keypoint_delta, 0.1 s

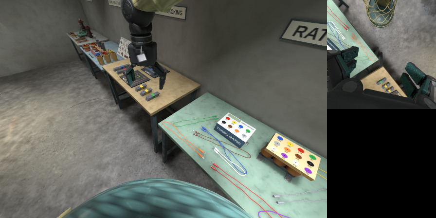R -66 267 405, 0 100 0, -98 0 21, 112. Base. Head 12 45. Camera 820, 0 71 71, 100 0 0

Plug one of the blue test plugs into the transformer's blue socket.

R499500500501500500501500500 B514499437
